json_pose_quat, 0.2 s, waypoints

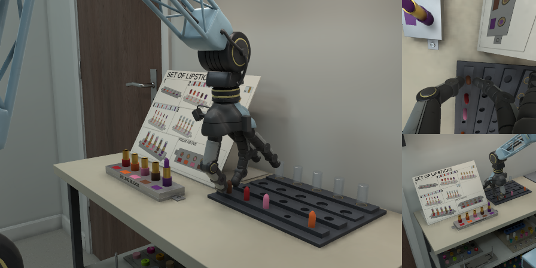R 607 43 48, 7 0 -100, 100 -4 7, 17, tips 0 -22 176, 30 125 157, 0 19 178, -30 124 157. Camera -8 -517 327, 67 71 -21, 73 -69 0
{"arm": {"position": [0.607, 0.043, 0.048], "rotation": [0.026, 0.722, 0.691, 0.026], "gripper": 0.017, "thumb": [0.000, -0.022, 0.176], "index": [0.030, 0.125, 0.157], "middle": [0.000, 0.019, 0.178], "ring": [-0.030, 0.124, 0.157]}}

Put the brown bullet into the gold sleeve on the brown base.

{"arm": {"position": [0.607, 0.043, 0.045], "rotation": [0.027, 0.722, 0.691, 0.027], "gripper": 0.008, "thumb": [0.000, -0.017, 0.176], "middle": [0.000, 0.014, 0.178]}}
